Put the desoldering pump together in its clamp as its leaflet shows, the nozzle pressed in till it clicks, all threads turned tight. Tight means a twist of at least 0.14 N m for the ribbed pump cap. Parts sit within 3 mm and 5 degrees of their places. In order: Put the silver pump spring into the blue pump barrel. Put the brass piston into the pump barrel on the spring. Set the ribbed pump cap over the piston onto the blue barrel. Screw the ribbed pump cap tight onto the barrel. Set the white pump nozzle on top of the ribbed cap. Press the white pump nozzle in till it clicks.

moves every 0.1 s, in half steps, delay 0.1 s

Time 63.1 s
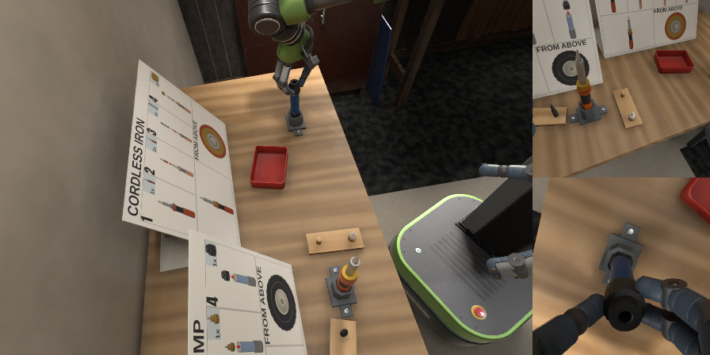C557 R507636408498600501413499452021t500481645i512519647m488519646e573548387 L570600294421557522527500596126t500575645i512426647m488426647e692566288

R506498497498654498500
R506498497498654498500
R504498497496654499500
R501498496496654501500
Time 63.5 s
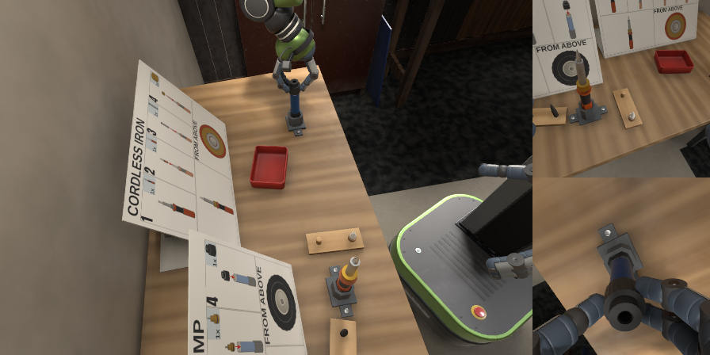C557 R508636408499600502405499532021t500481645i512519647m488519647e568543394 L569600294421557522527500596126t500575645i512426647m488426647e692566288

R501498496496654501500
R501498496496654501500
R502498498496654503500
R502498498496654503500
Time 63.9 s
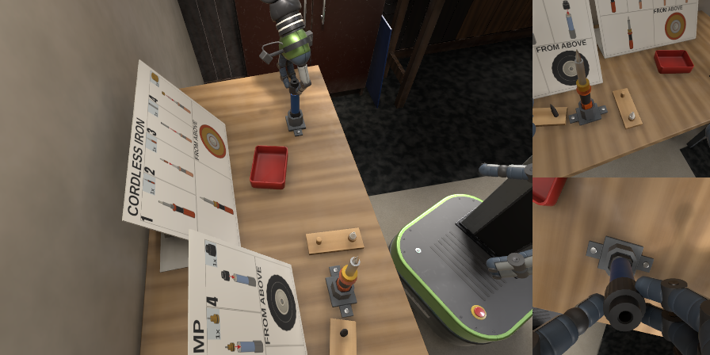C557 R507636408501600502460499591021t500481645i512519647m488519647e577549397 L570600294421557522527500596126t500575645i512426647m488426647e692566288

R502498498498654502500
R500498498498654502500
R500498498499654504500
R500498498499652506500
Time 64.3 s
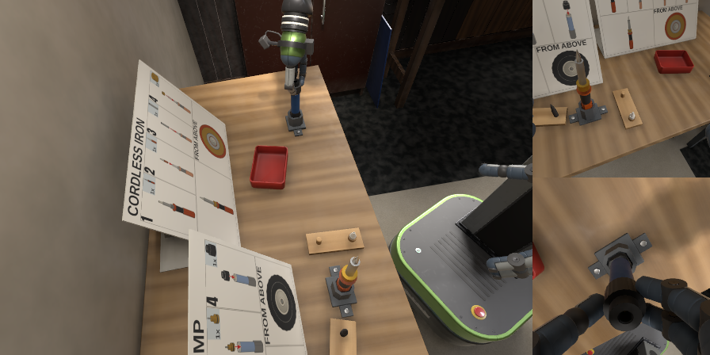C557 R507636408502600501540498591021t500481645i512519647m488519647e591558393 L570600294421557522527500596126t500575645i512426647m488426647e692566288

R500498500499650506500
R500498500501642506500
R500498500501632506500
R498498498501602506500
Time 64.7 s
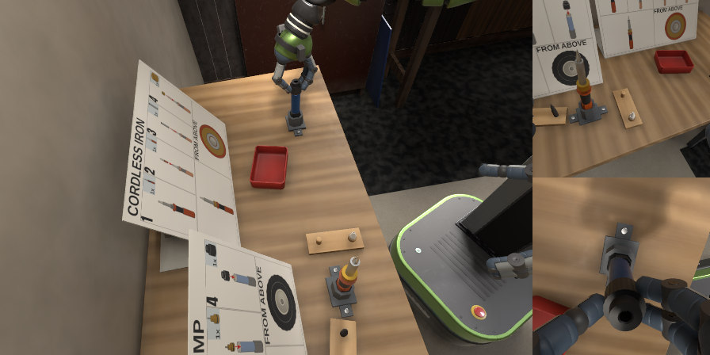C557 R507636408503600500594497533021t500481645i512519647m488519647e603562387 L570600294421557522527500596126t500575645i512426647m488426647e692566288

R498498498501562506500
hold
hold
hold
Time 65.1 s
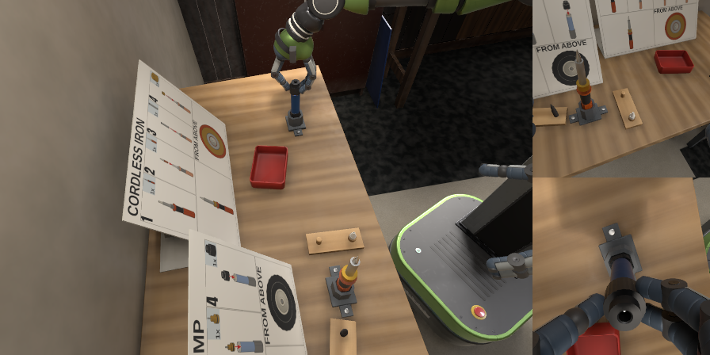C557 R507636408500600499599500489021t500481645i512519647m488519647e607564385 L569600294421557522527500596126t500575645i512426647m488426647e692566288

hold
R502498500t500514495m500487495
Rt500507498i500494498m500494498
Rt500499500i500501500m500501500
Rt500499500i500502500m500502500
Rt500498500i500503500m500503500
Rt500497500i500503500m500503500
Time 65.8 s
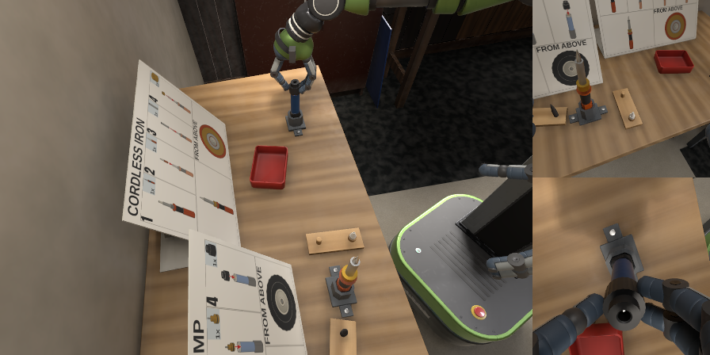C557 R507636408500600500599500489026t500479645i512522647m488521647e607564385 L569600294421557522527500596126t500575645i512426647m488426647e692566288

Rt500496500i500503500m500503500
Rt500497500i500503500m500503500
Rt500498500
Rm500501500
Rt500499500
R504498499500480500500
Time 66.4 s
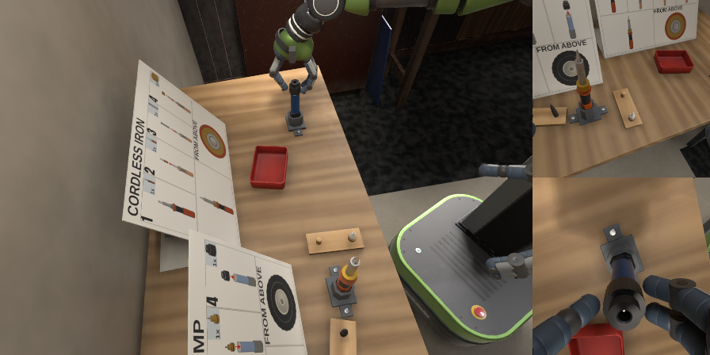C557 R507636408500600500599500489033t500475645i512525647m488525647e607564385 L569600294421557522527500596126t500575645i512426647m488426647e692566288

R504498499500446500500
R504498499500408500500
R502498500500382500500
R500496498498364502500
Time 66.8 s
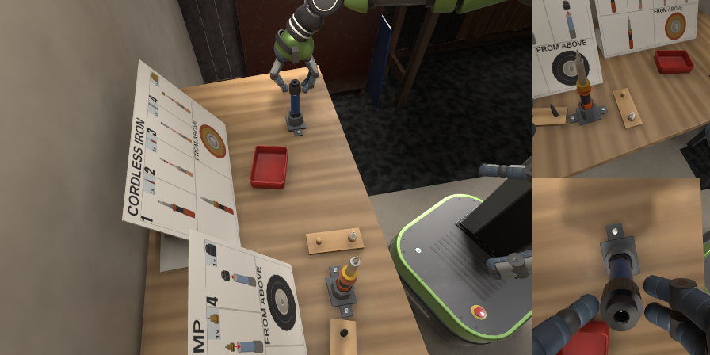C557 R508636408501600500598499519034t500474645i512525647m488525647e604563387 L570600294421557522527500596126t500575645i512426647m488426647e692566288

R500496498498354502500
R498496498496350503500
R500496498496348503500
R500494498496348503500
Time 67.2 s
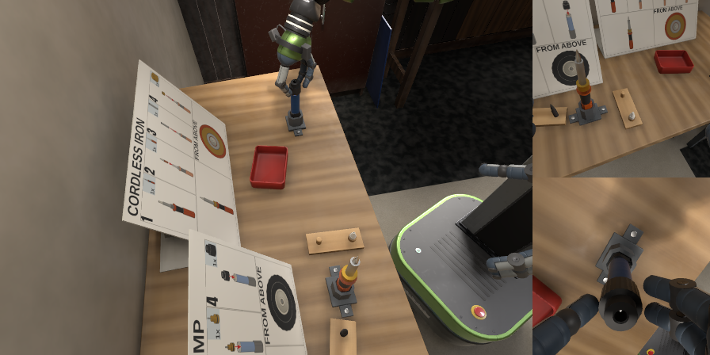C557 R507636408501600501556498583034t500474645i512525647m488525647e593559392 L569600294421557522527500596126t500575645i512426647m488426647e692566288

R504494497496348501500
R504494497498348500500
R506494497498348498500
R506496499498348498500
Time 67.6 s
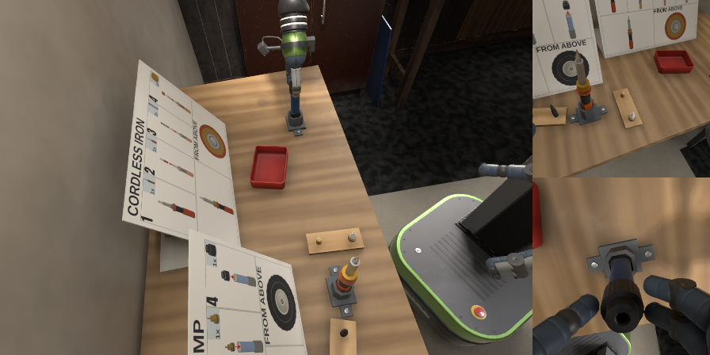C557 R507636408500600501487499599034t500474645i512525647m488525647e582553396 L569600294421557522527500596126t500575645i512426647m488426647e692566288

R506494497500348498500
R506494499500348498500
R506494497500348498500
R504496499500348498500
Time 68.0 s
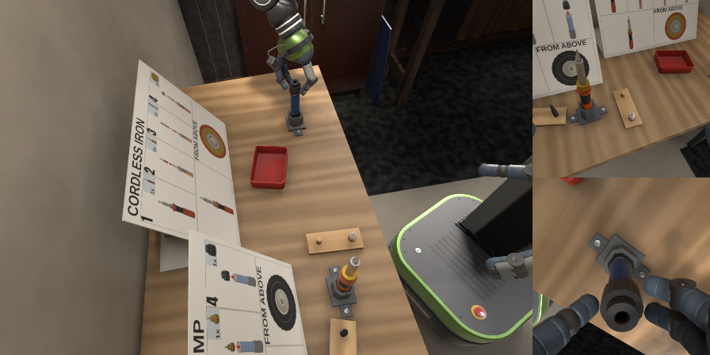C557 R508636408499600501418499557034t500474645i512525647m488525647e570545396 L569600294421557522527500596126t500575645i512426647m488426647e692566288

R504496499500348498500
R504496501502348498500
R504496501502348498500
R504496499502348498500
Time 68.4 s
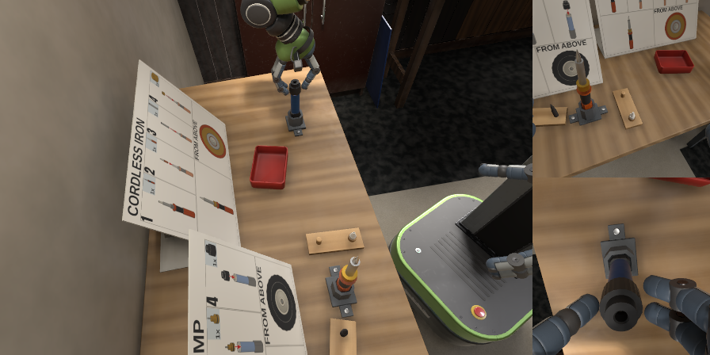C557 R507636408499600499403499477034t500474645i512525647m488525647e569545390 L569600294421557522527500596126t500575645i512426647m488426647e692566288

R504496501502348498500
R504496501504348499500
R504496501504348499500
R504496501502348502500
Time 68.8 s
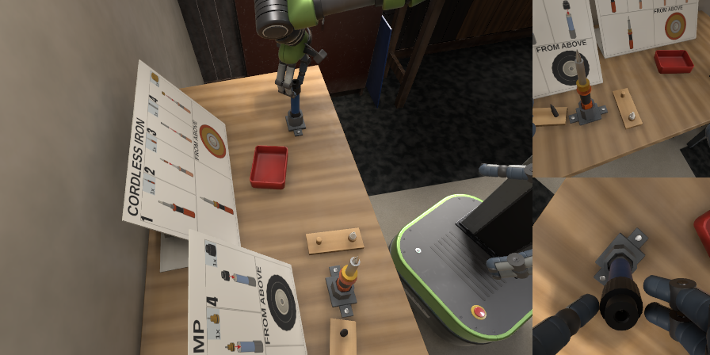C557 R507636408500600499451499413034t500474645i512525647m488525647e581554384 L569600294421557522527500596126t500575645i512426647m488426647e692566288

R504498499502348502500
R504498499502348502500
R502498500502350502500
R500496500502358502500
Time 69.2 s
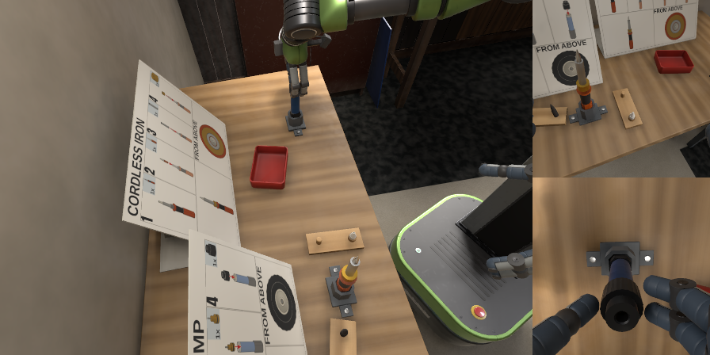C557 R507636408501600499532498405034t500474645i512525647m488525647e597561383 L570600294421557522527500596126t500575645i512426647m488426647e692566288

R500496502501368504500
R498496502501394506500
R499496504501432506500
hold
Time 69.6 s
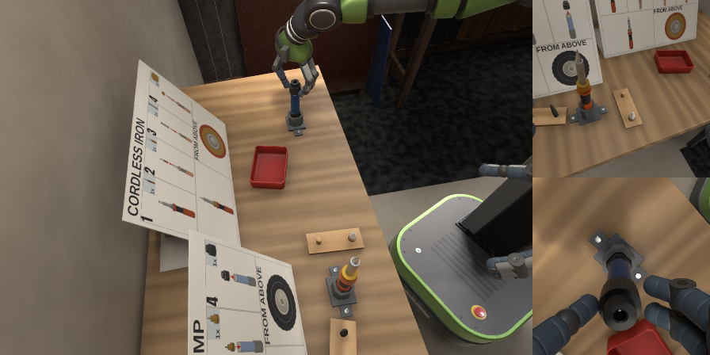C557 R507636408501600499590499456034t500474645i512525647m488525647e606563384 L569600294421557522527500596126t500575645i512426647m488426647e692566288

hold
R504498499
R504498499500498500500
hold
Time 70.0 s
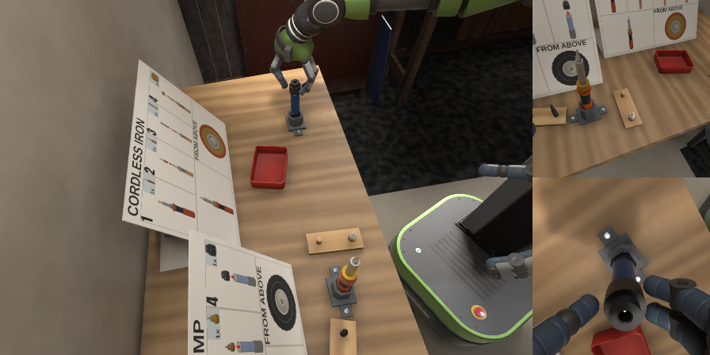C557 R507636408500600500594500465034t500474645i512525647m488525647e607564384 L569600294421557522527500596126t500575645i512426647m488426647e692566288

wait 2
Rt500504500i500494500m500495500
hold
Rt500504500i500494500m500495500
Rt500504500i500494500m500495500
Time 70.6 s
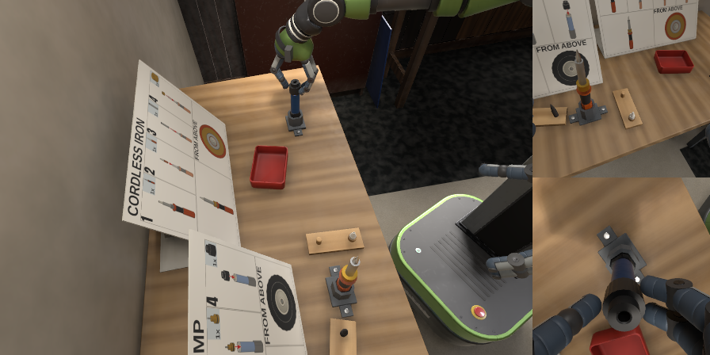C557 R507636408500600500594500465028t500477645i512522647m488522647e607564384 L569600294421557522527500596126t500575645i512426647m488426647e692566288

Rt500501499i500498499m500498499
Rt500507498i500494498m500494498
Rt500513495i500490496m500490496
Rt500516494i500488496m500488496
R502498500500516500500i500487496m500488496
R504498499500548500500
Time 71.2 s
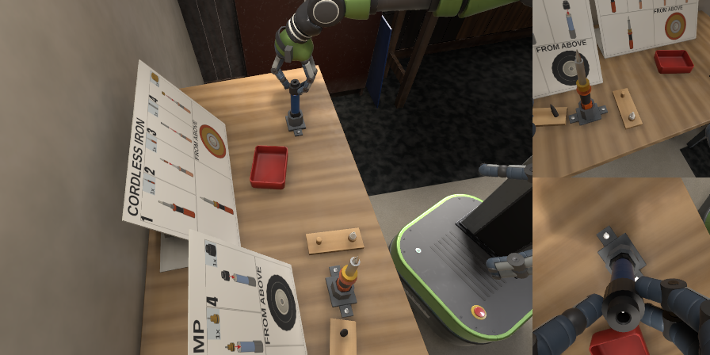C557 R507636408500600500594500465022t500480644i512519646m488520646e607564384 L569600294421557522527500596126t500575645i512426647m488426647e692566288

R504498499500584500500
R504498499500614500500m500488496
R502498500502632500500
R502498502502644502500
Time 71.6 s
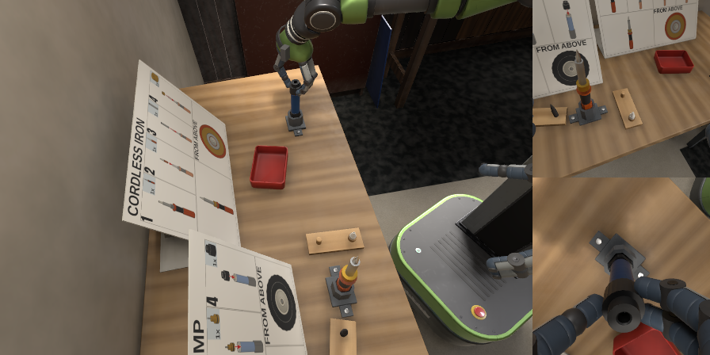C557 R507636408501600499576499434022t500480644i512518647m488519646e604563383 L570600294421557522527500596126t500575645i512426647m488426647e692566288

R502496502504650501500
R502496502504652499500
R502498502502654500500
R502498500502654498500
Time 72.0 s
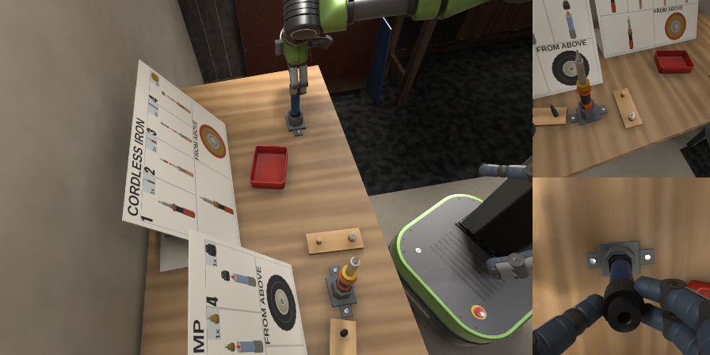C557 R508636408499600499506499400022t500480644i512518647m488519646e593559383 L570600294421557522527500596126t500575645i512426647m488426647e692566288

R504496499502654498500
R506496499502652498500
R506496499500652498500
R506496499500654498500
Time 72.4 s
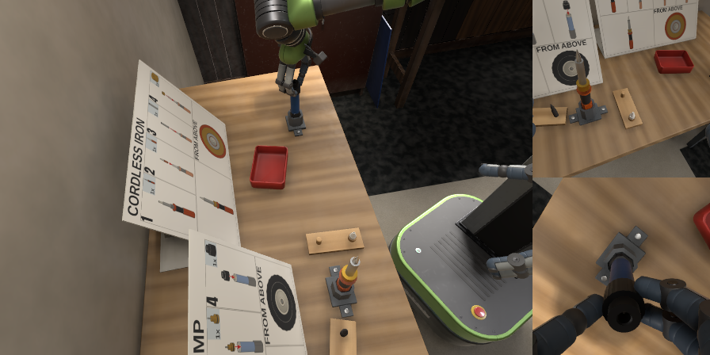C557 R507636408498600500430499428022t500480644i512518647m488519646e577551385 L570600294421557522527500596126t500575645i512426647m488426647e692566288

R506496497498654498500
R506496497498654498500
R506496497496654499500
R504498497496654499500
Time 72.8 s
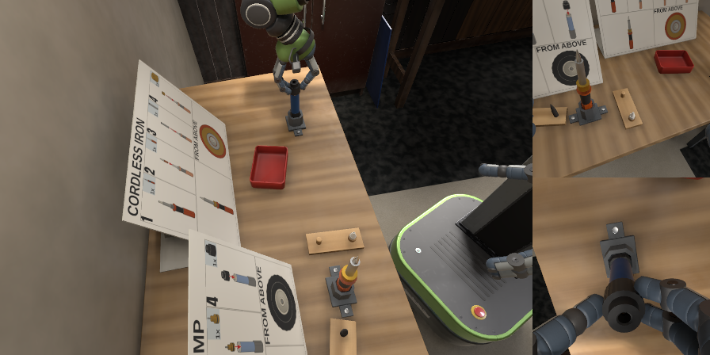C557 R507636408499600502400499503022t500480644i512518647m488519646e568544392 L569600294421557522527500596126t500575645i512426647m488426647e692566288

R501498496496654501500
R501498496496654501500
R501498496496654501500
R502498498496654501500
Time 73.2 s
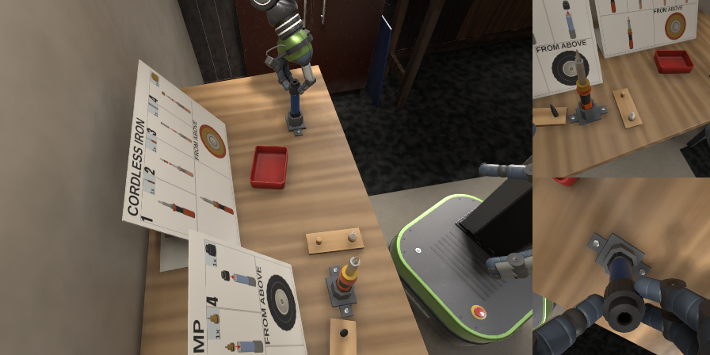C557 R507636408500600502443498582022t500480644i512518647m488519646e575548397 L570600294421557522527500596126t500575645i512426647m488426647e692566288

R502498498496654503500
R502498498496654503500
R501496496497654505500
R502496498499654504500
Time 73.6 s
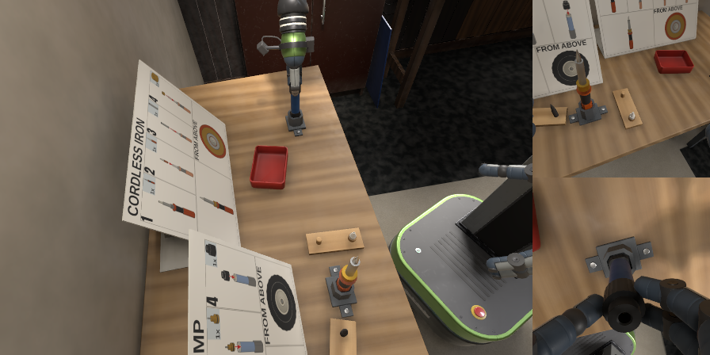C557 R507636408502600502513498599022t500480644i512518647m488519646e586555395 L569600294421557522527500596126t500575645i512426647m488426647e692566288

R502498498499654504500
R500498498499652504500
R500498498499646506500
R500498498501636506500
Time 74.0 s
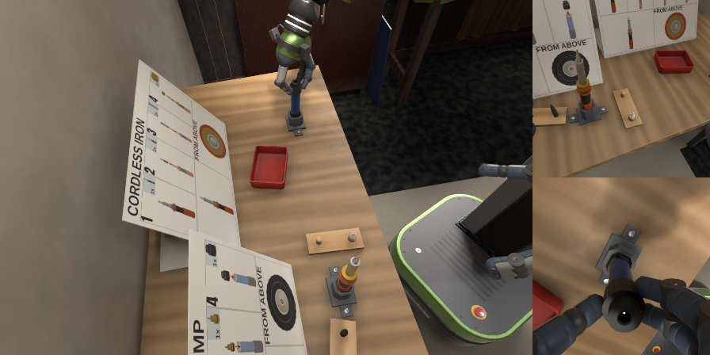C557 R507636408503600500587497549022t500480644i512518647m488519646e602562388 L569600294421557522527500596126t500575645i512426647m488426647e692566288

R498496500501614506500
R498496498501576506500
R498496498501542506500
hold
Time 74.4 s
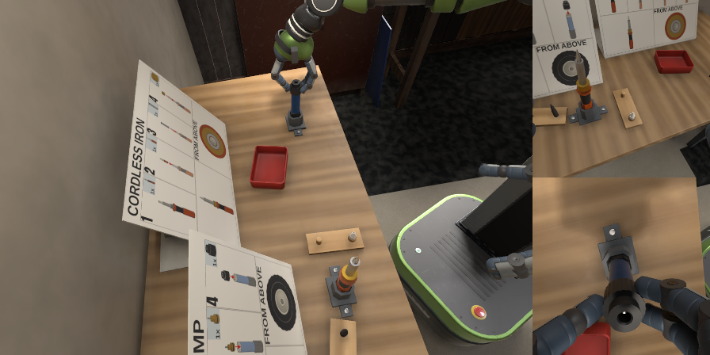C557 R507636408501600500600499493022t500480644i512518647m488519646e606564385 L569600294421557522527500596126t500575645i512426647m488426647e692566288

hold
hold
hold
hold
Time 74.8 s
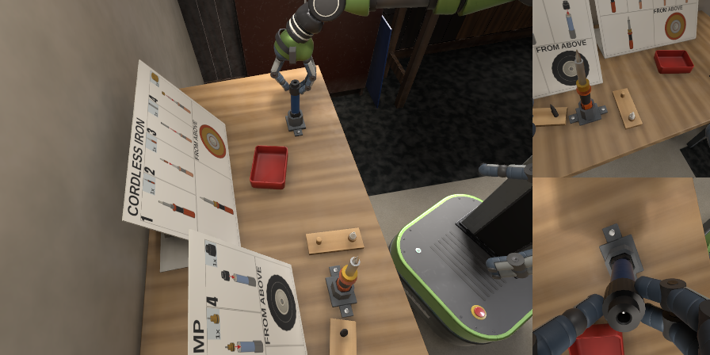C557 R507636408500600500599500488022t500480644i512519647m488519646e607564385 L569600294421557522527500596126t500575645i512426647m488426647e692566288

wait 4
Rt500509498i500491497m500492498
Rt500502499i500498499m500498499
Rt500499500i500501500m500501500
Rt500498500i500503500m500503500
Rt500497500i500503500m500503500
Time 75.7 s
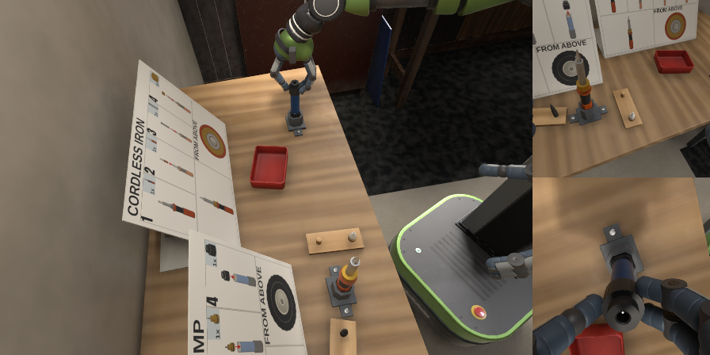C557 R507636408500600500599500488027t500477645i512521647m488522646e607564385 L569600294421557522527500596126t500575645i512426647m488426647e692566288

hold
Rt500499500i500502500
Rt500501500i500501500m500501500
R504498499500490500500
R504498499500458500500t500501500i500502500m500501500
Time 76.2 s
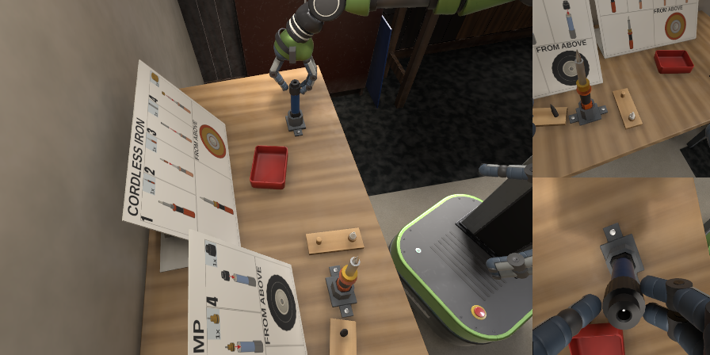C557 R507636408500600500599500488030t500476645i512523647m488524646e607564385 L569600294421557522527500596126t500575645i512426647m488426647e692566288

R504498499500422498500t500499500m500501500
R502496500500390500500t500498501
R500496498498370500500
R500496498498358502500
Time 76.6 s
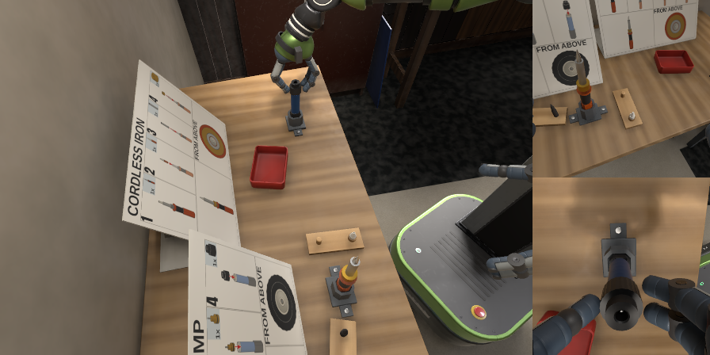C557 R508636408502600500592498538032t500475645i512525647m488524647e603563387 L570600294421557522527500596126t500575645i512426647m488426647e692566288

R500496498498352502500
R500496498496350503500t500499500
R500494498496348503500
R502494498496348501500
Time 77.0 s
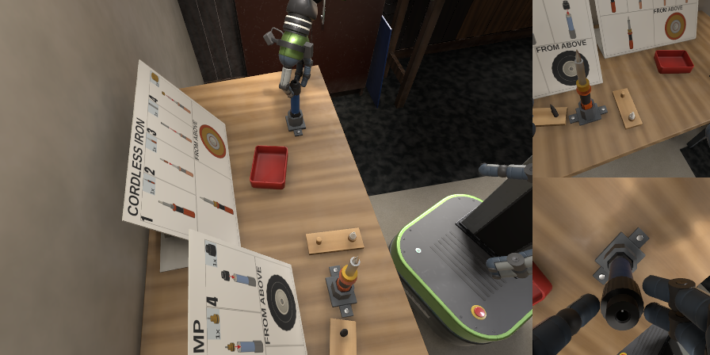C557 R507636407501600501545498589033t500474646i512525647m488524647e595559392 L569600294421557522527500596126t500575645i512426647m488426647e692566288

R504494497498348500500
R504496497498348500500
R506496497498348498500
R506494497498348498500
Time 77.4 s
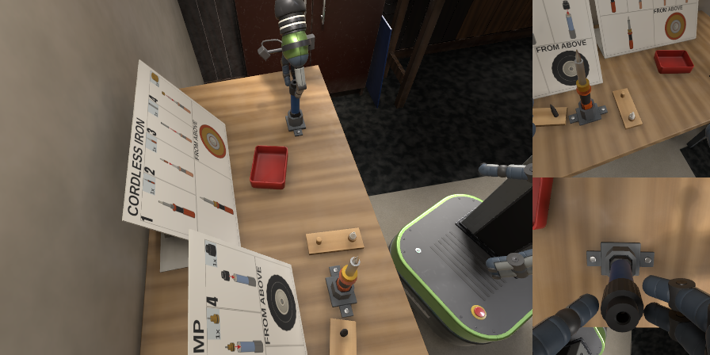C557 R507636408499600501465499593034t500474646i512525647m488524647e580552396 L569600294421557522527500596126t500575645i512426647m488426647e692566288

R506494499500348498500
R506494497500348498500
R506496499500348498500
R504496499500348498500
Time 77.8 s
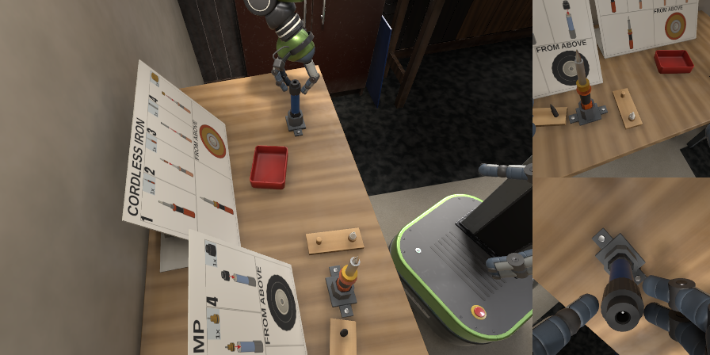C557 R507636408499600500404499527034t500474646i512525647m488524647e568543394 L569600294421557522527500596126t500575645i512426647m488426647e692566288

R504496499502348498500
R504496499502348498500
R504496499502348498500
R504496501502348498500
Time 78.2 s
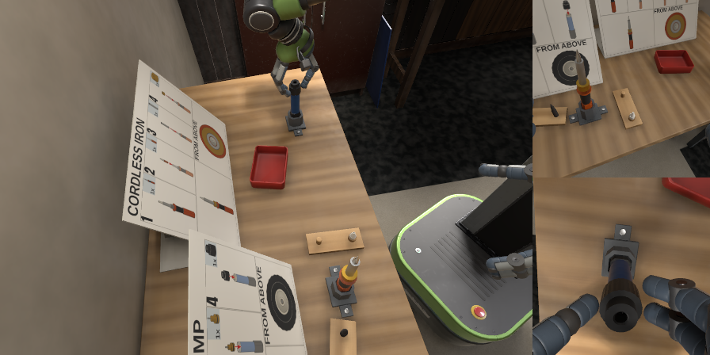C557 R507636408499600499415498447034t500474646i512525647m488525647e573548387 L569600294421557522527500596126t500575645i512426647m488426647e692566288

R504496501504348497500
R504496501504348499500
R504496501502348500500
R504496501502348502500
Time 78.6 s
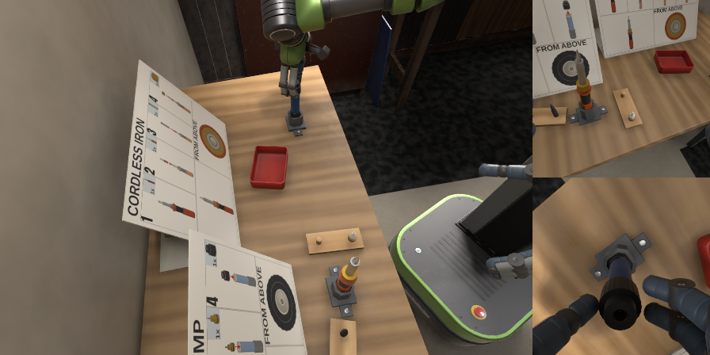C557 R507636408500600499472499404034t500474646i512525647m488525647e583555384 L569600294421557522527500596126t500575645i512426647m488426647e692566288

R504496501502348502500
R504498499502350502500
R502496500502354502500
R500496502501364504500
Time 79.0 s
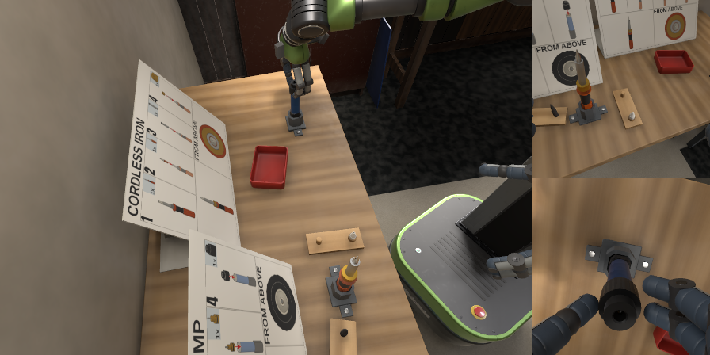C557 R507636407501600499552498415034t500474646i512525647m488525647e598561383 L570600294421557522527500596126t500575645i512426647m488426647e692566288

R498496502501380504500
R499496504501416506500
hold
R500496502503480504500
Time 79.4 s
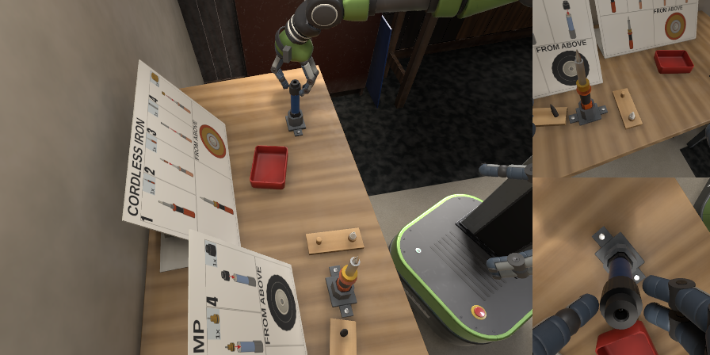C557 R507636408500600499592500462034t500474646i512525647m488525647e606564384 L569600294421557522527500596126t500575645i512426647m488426647e692566288

hold
hold
hold
Rt500505500i500495500m500496500
Ri500494500m500495500
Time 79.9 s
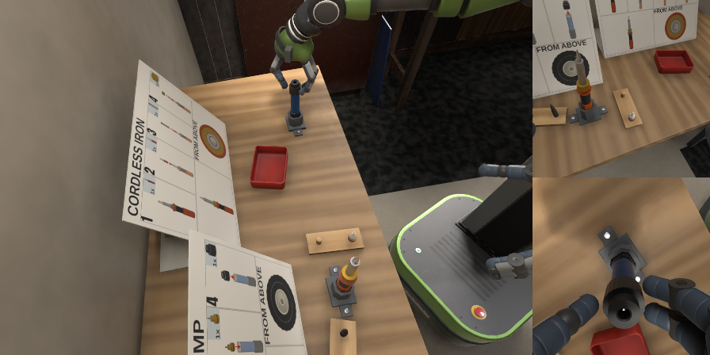C557 R507636408500600500594501465034t500474646i512525647m488525647e607564384 L569600294421557522527500596126t500575645i512426647m488426647e692566288

Rt500505500i500494500m500495500
Rt500505500i500494500m500495500
Rt500501500i500499500m500495500
Rt500503499i500497499m500498500
Rt500510496i500492497m500494498
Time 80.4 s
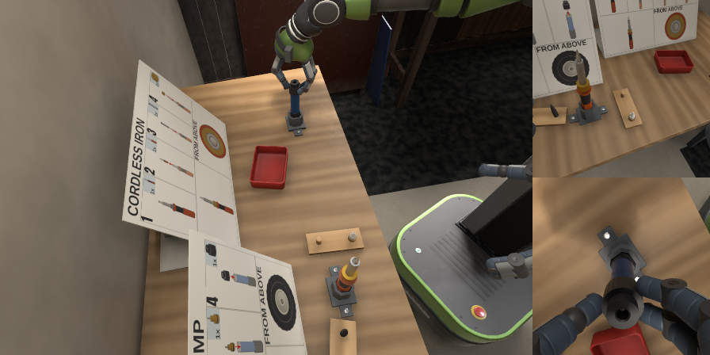C557 R507636408500600500594500465024t500478646i512520648m488519647e607564384 L570600294421557522527500596126t500575645i512426647m488426647e692566288

Rt500516494i500488496m500490496
R502500500500506500500t500512496i500490497m500492497
R504498499498534500500
R504498499498568500500
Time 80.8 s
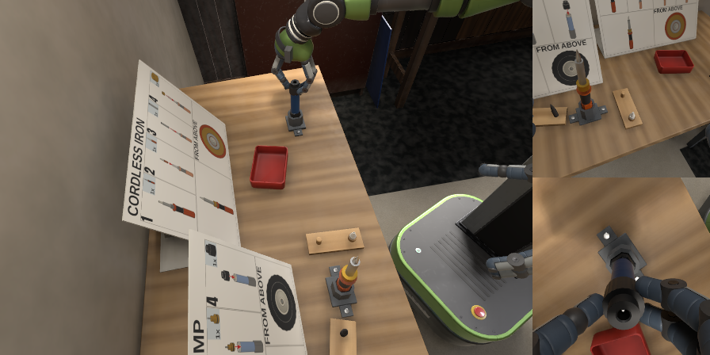C557 R507636408500600500593500463022t500480645i512519647m488519647e607564384 L569600294421557522527500596126t500575645i512426647m488426647e692566288

R504498499500604500500
R504498499502626500500t500512496i500490496m500491497
R502498502502640500500t500513495i500488496m500490496
R502498502502648502500t500515495i500487496m500489496
